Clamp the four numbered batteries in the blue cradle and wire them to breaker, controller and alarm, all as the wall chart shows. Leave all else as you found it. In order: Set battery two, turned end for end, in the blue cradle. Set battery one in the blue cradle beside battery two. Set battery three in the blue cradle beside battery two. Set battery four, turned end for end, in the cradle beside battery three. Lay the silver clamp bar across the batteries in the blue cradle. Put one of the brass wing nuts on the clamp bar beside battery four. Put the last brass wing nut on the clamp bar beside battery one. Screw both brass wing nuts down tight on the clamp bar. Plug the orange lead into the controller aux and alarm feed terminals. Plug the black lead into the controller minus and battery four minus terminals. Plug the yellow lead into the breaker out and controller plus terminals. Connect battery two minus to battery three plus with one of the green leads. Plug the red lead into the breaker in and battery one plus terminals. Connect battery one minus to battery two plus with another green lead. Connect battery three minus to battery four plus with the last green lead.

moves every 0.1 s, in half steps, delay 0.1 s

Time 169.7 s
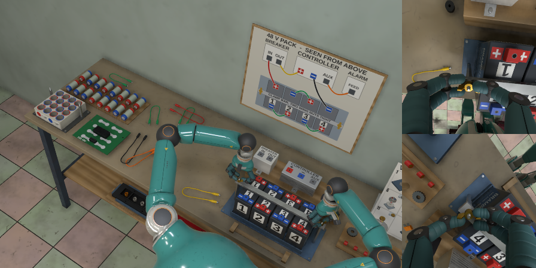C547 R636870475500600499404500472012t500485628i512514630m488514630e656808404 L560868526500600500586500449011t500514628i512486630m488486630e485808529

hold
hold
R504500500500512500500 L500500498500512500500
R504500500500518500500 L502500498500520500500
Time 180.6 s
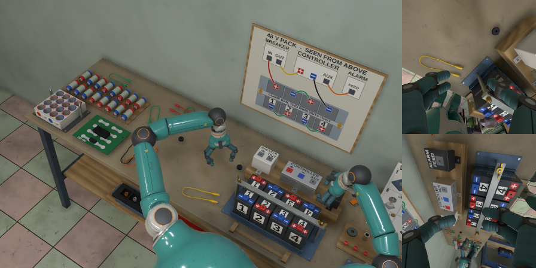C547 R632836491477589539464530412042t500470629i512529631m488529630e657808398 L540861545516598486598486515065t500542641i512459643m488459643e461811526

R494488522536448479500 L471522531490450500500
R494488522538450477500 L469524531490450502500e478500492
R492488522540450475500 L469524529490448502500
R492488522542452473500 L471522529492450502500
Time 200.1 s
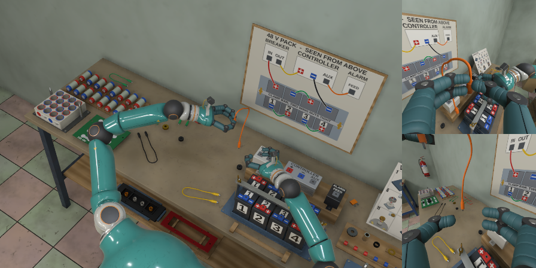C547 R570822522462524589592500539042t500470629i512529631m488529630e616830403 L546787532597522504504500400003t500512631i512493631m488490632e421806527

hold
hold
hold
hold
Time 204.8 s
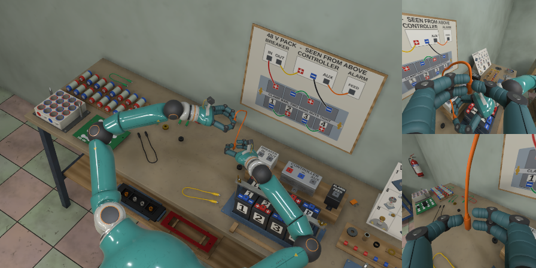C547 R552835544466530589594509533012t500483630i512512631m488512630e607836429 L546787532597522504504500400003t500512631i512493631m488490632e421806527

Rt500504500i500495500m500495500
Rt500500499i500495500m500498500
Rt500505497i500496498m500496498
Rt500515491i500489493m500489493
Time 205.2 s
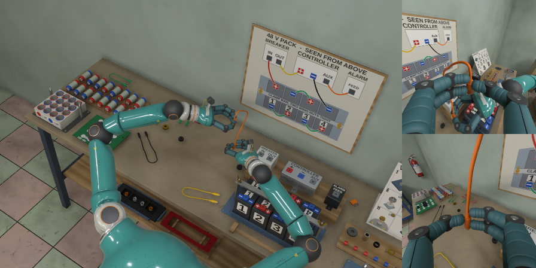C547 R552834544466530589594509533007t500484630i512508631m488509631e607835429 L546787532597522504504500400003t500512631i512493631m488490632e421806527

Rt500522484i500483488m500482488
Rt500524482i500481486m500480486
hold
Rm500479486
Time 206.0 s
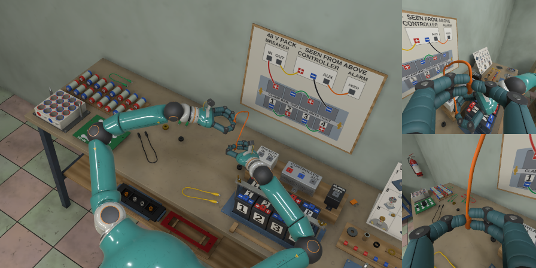C547 R554835543467530590594508532004t500487629i512507631m488509631e607836428 L546791533597523505505501400003t500512631i512493631m488490632e421807527

R531512471502502492500 L510612514500494502500e486524504
R531510471502504492500 L510620516500492502500
R531510471502504494500 L508620516500492504500
R531510471502502494500 L508620514502494504500
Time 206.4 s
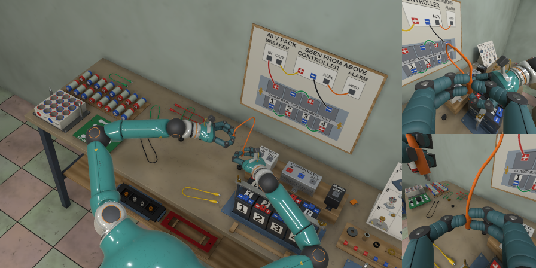C547 R561838536471531591595502530004t500487629i512507631m488509631e611836420 L548815536596524510510501401003t500512631i512493631m488490632e418812528

R531512471502502492500 L510618514502494502500
R531512471502502492500 L508598512500494502500
R528510473502502494500 L506570508500494502500
R518504484502502496500 L502536506
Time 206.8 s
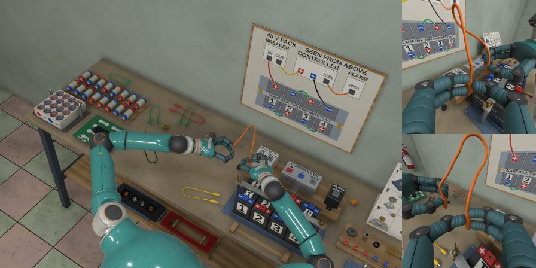C547 R568840530474531592596496528004t500487629i512507631m488509631e614836412 L550839540595526514514501401003t500512631i512493631m488490632e420825531

L500512502
R500500500
L500500500
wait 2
B503498498
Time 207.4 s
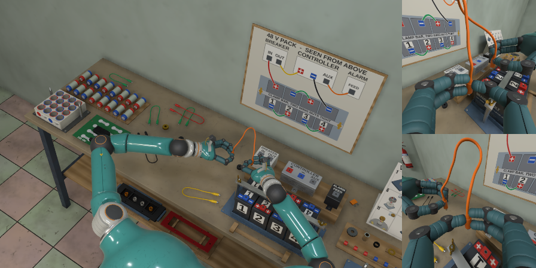C547 R569840529475530592596495528004t500487629i512507631m488509631e615836409 L551842540595526515516502401003t500512631i512493631m488490632e420829531

B510493491
B520485481
B531478472
L510504502 B539472465
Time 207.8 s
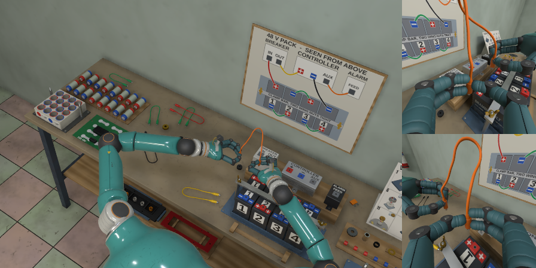C547 R580840527479530593597494524004t500487629i512507631m488509631e620836407 L562841539596526512512502401003t500512631i512493631m488490632e429829535

B544468460
B545466457
B544467458
B541469461
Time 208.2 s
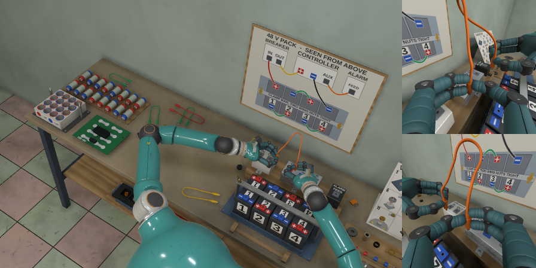C547 R617840522490530595599495512004t500487629i512507631m488509631e641836398 L601842536596527500499502400003t500512631i512493631m488490632e466829547

B535474467
B527480475
B517488484
B507496493
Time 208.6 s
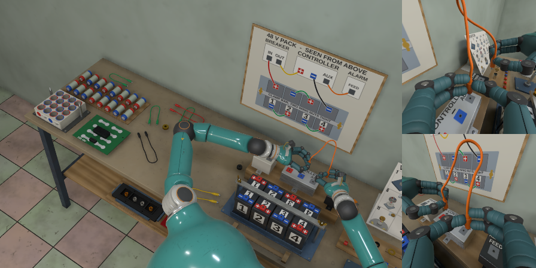C547 R645841515499530595600495503004t500487630i512507631m488509631e658836388 L630842530596527491490502401003t500512631i512493631m488490632e499829554

hold
hold
hold
hold
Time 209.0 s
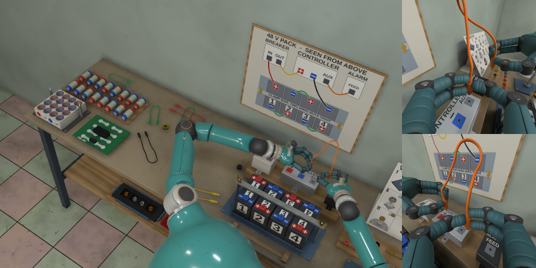C547 R645840514500530595600495502004t500487630i512507631m488509631e659836387 L630841530596526490490502401003t500512631i512493631m488490632e502829555

hold
hold
hold
Le498492500
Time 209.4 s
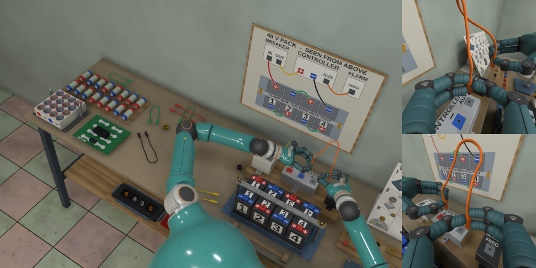C547 R645840514500530595600495502004t500487630i512507631m488509631e659836387 L631842530596526490490502401003t500512631i512493631m488490632e503829555

Le498476498
Le498464496
Le500458494
Le502464494
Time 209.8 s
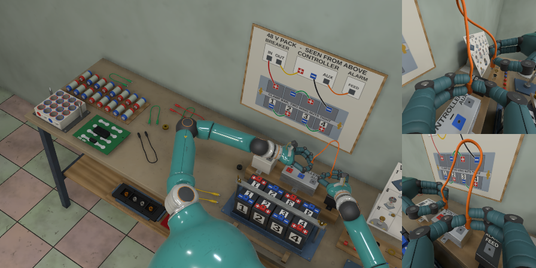C547 R646840514500530595600495502004t500487630i512507631m488509631e659836387 L631841530596526490490502401003t500512631i512493631m488490632e502824555

Le502468494
hold
Le498486498
hold
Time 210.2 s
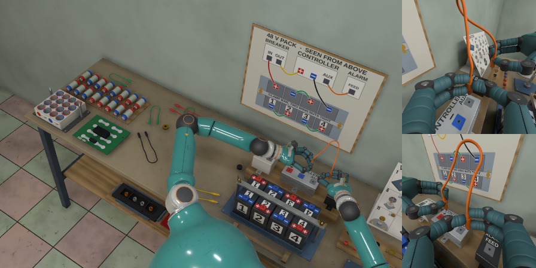C547 R646840514500530595600495502004t500487630i512507631m488509631e659836387 L631842530596526490490502401003t500512631i512493631m488490632e503818554

hold
hold
hold
hold
R520512502500494500500 L526516494498496498500
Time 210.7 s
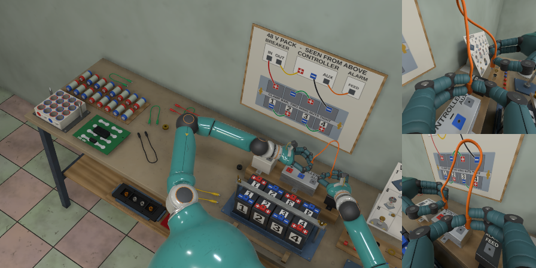C547 R646840514500530595600495502004t500487630i512507631m488509631e659836387 L631841530596526490490502401003t500512631i512493631m488490632e503817553

R540524503500486502500 L548530489498492496500
R554534503502484502500 L542540493498492498500t500479484i500515489m500518488e542572505
R556538503502484502500 L522538496t500480485i500515490m500517489e522568504
R546544503502484500500e496566512 L508538498500498498500e510562502
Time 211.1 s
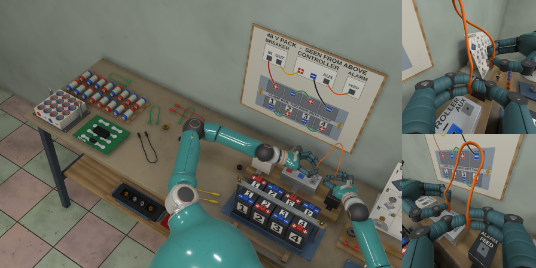C547 R653845515492530595599496510004t500487630i512507631m488509631e659836385 L638847528597525494494501400003t500512631i512493631m488490632e510827554

R528552501502490500500 L504538498e504556500
R516560500 L502536500e500552498
R508554500 L500534500e500550498
R502542500 L500528500e498542498
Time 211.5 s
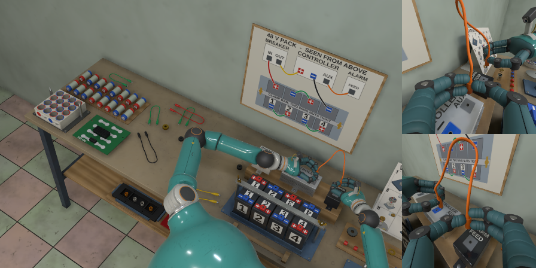C547 R660856515485529594599496517004t500487630i512507631m488509631e658848387 L639855528597524495494501400003t500512631i512493631m488490632e511840554

R498524500 L500516500
L500502500
hold
hold
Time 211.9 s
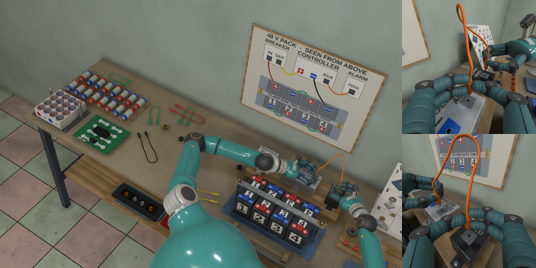C547 R660862515485529595599496517004t500487630i512507631m488509631e658852387 L639859528597524495494501400003t500512631i512493631m488490632e511845554

hold
R502512500500498498500 L500510500
R502524500 L500520500498498502500e500522498
R502524500 L500520502e500528496
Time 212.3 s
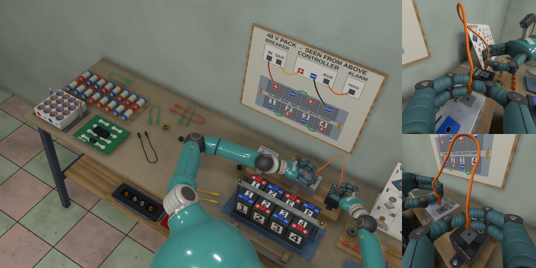C547 R660864515485529594598495517004t500487630i512507631m488509631e658852387 L639861528597524495495500400003t500512631i512493631m488490632e511846554

R502514500502500500500 L500514500e498524496
R500514500 L500512500e498520496
R500520500 L498520500e498524496
R500518500 L500520498e498526496
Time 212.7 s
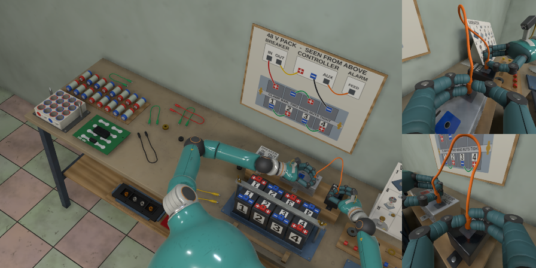C547 R661867515485528595598495517003t500487630i512507631m488509631e657856387 L639864529597525496495500400003t500512631i512493631m488490632e511851553

R500524500 L500524498t500480484m500519488e498528494
R500530500 L500528500t500478482i500517488m500521486e498528494
R500536500 L500534500t500476480i500519487m500522485e498530494
R500534500 L500532500t500475479i500520486m500523484e498530494
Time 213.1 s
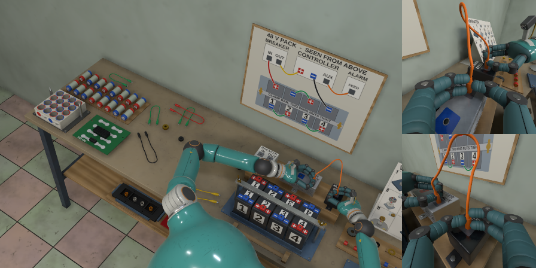C547 R660869515485527595598495517003t500488629i512507631m488509631e656858387 L639866528597524495495500400003t500512631i512493631m488490632e511856552

R500540500 L500538500e498528492
Lm500524483
hold
R500530500 L502528500
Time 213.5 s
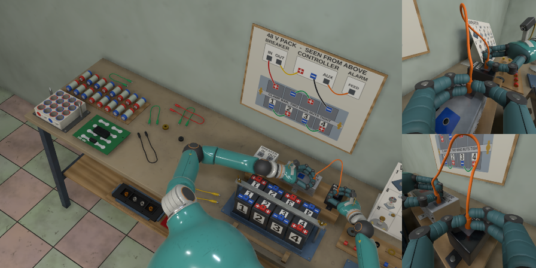C547 R660869515485526595598494517003t500488629i512507631m488509631e656859387 L639866528597523495495501400003t500511631i512493631m488490632e511859551

R500518500 L502518500
R500510500 L500510500
R500504500 L500502500
R500502500
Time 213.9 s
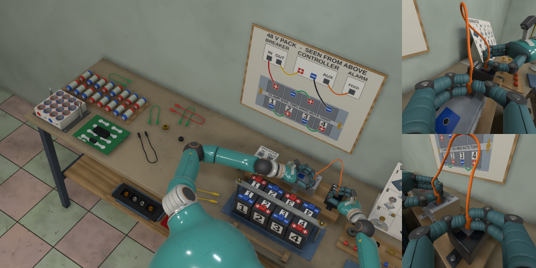C547 R660869515485528595598495517003t500488629i512507630m488509632e656858387 L639866528597525495495500400003t500512631i512493631m488490633e511858552

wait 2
Rt500521484i500483488m500481486 Lt500477481i500518487m500521485
Rt500510492i500494495m500492493 L500500500t500489491i500506494m500509492
R500502500t500497499i500508499m500506498 Lt500503497i500492499m500495497
Rt500491501i500513500m500511499 Lt500510500i500487500m500490498
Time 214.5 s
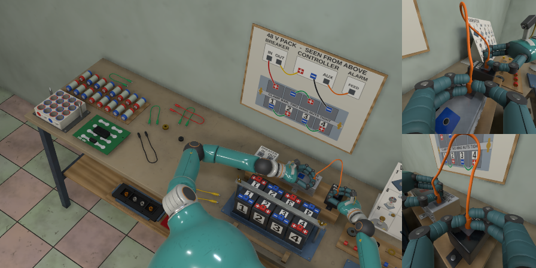C547 R660869515485528595598495517004t500487629i512508630m488509631e657857386 L639866528597525495495500400004t500512631i512492631m488490632e511857552

Rt500490502i500513500m500512500 Lt500511501i500486501m500489499
Rt500492501i500509501 Lt500509500i500491500m500492500
Rt500497500i500503500m500503500 Lt500503499i500497500m500497500
Rt500500499 Lt500500499
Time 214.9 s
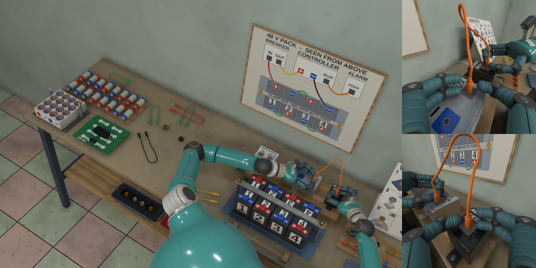C547 R660869515485529595598495517026t500478630i512520630m488521631e657857386 L639866529597525495495500400025t500522630i512479630m488480630e511857552

Rt500501500
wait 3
R500500500
hold
L500500500
R500500498
R500500496 L496498500
R502498492 L492498500
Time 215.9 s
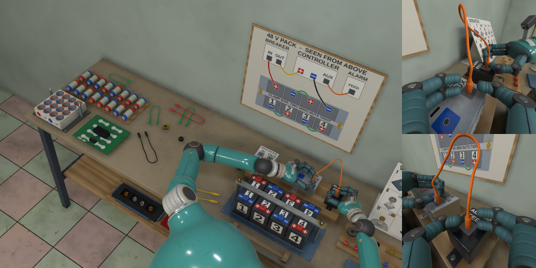C547 R660869514485529595598495517025t500479630i512520630m488520630e657857386 L639866528597525495495500400025t500522629i512480631m488479630e511857552

R504496484 L484496500
R504492476 L476494500
R503486470 L468486503
R505478466 L466476503
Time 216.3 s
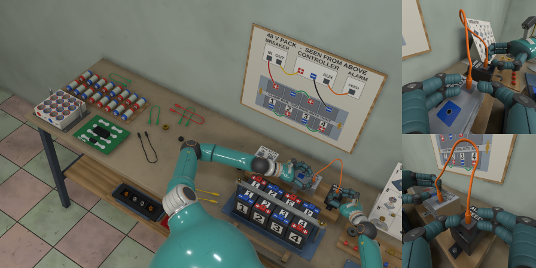C547 R661867510485529595598495517025t500479630i512520630m488520630e657856383 L635865529597525496495500400025t500522629i512480631m488479630e508856552

R505464468 L468462503
R504448476 L476448502
R502452486 L486454500
R500478494 L494478500
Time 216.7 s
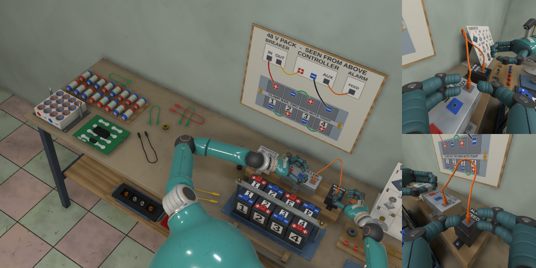C547 R662858504485528595598495517025t500479630i512520630m488520630e657852377 L629855529597525496495500400025t500521629i512480631m488479630e501850554

hold
hold
hold
R500488500t500491500i500509500m500509500 L492476504t500498500i500501500m500501500
R500476500 L482458508502502502500t500493497i500506498m500505498
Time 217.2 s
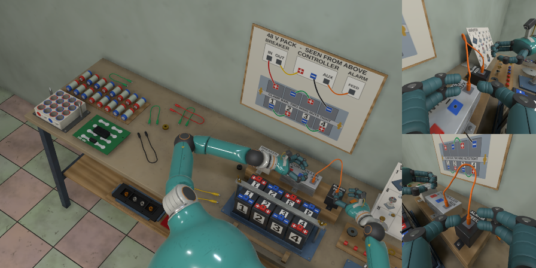C547 R662857504485529595598495518025t500479630i512520630m488520630e657850376 L628854529597525495495500400025t500521629i512480631m488479630e501848555

R500470500 L464474519512508518500t500497499i500502499m500502500
R500474500i500503500m500503500 L447504531525514534500t500492496i500507497m500506497
R500474498 L427518543531516541500t500502502i500499501m500500501
R498474498 L415530546533518545500
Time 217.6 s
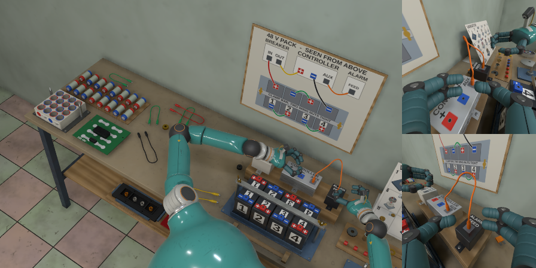C547 R662852504485529595598495518042t500470630i512529630m488529631e658847377 L621849533592537493489509401016t500516628i512483629m488483629e494831555

R496474498 L409536546535520547500
R494476498 L407540546535522551500
R492474498 L405540546537524553500
R492474498 L405540546537524551500
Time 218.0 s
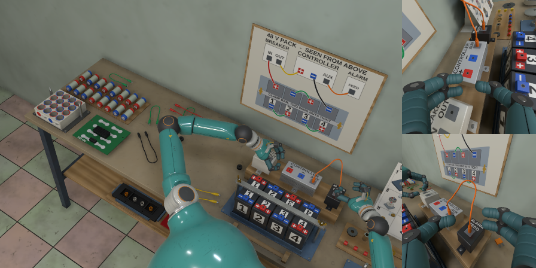C547 R661846503485529595598495517042t500470630i512529630m488529631e658844377 L600857543573569495469526408019t500519630i512482630m488483630e484820553

R492476496502500502500 L405540546537522551500
R490476496502502504500 L405542546537522551500
R490474496 L407542546537522551500
R488474496502500502500 L407542548539520551500e494490496
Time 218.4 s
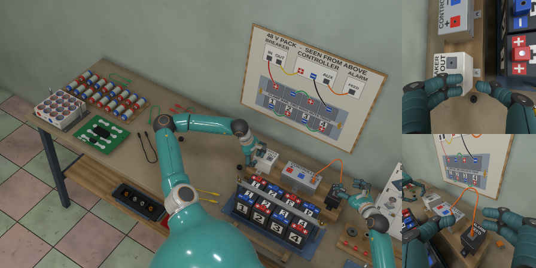C547 R660840503485528595599496517042t500470630i512529630m488529631e658841376 L579867553542591507443532424019t500519630i512482630m488483630e480817551

R488476496502500502500 L405542548537520547500
R488476496502502502500 L405542546531518543500
R488476496502502502500 L401544548519510528500
R488476496e500480494 L399544550508504512500
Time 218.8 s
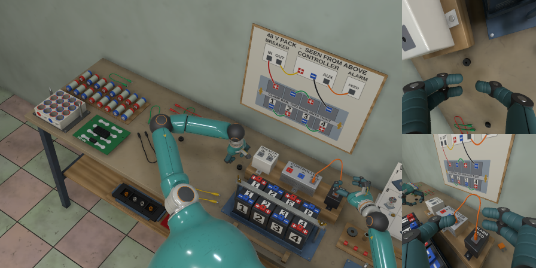C547 R657835502485526595599498516042t500470630i512529630m488529631e658838375 L557876564511595528422526443019t500519630i512482630m488483630e476816550

R488474496502500502500e500478494 L397544550
R486476496e500486498 L399544548
R488476494502502502500e498486496 L415536542
R490478494 L435528531
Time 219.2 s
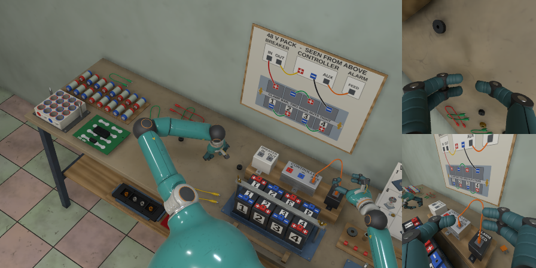C547 R654829501485525596599499516042t500470630i512529630m488529631e658834374 L534886575506595532420524445019t500519630i512482630m488483630e459815542

R494484498500500502500 L462516519
R498496500
hold
L500500500
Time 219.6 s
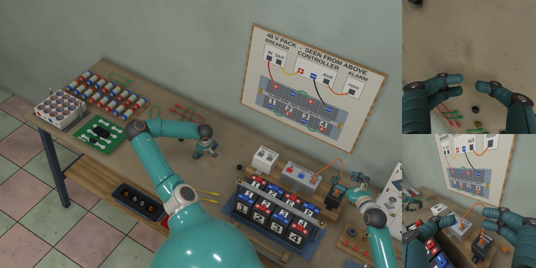C547 R653826500486524596599500515042t500470630i512529630m488529631e658832373 L525890579506595532420524445019t500519630i512482630m488483630e454813538

hold
B499502500
B498505500
B496509500
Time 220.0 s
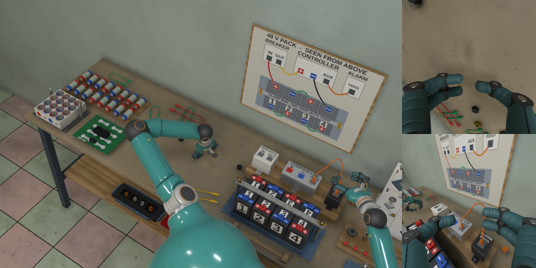C547 R653826500486524596599500515042t500470630i512529630m488529631e658832373 L525890580506595532420524445019t500519630i512482630m488483630e453813538

B494512500
B493516500
R498500500 B491520500
B490523499
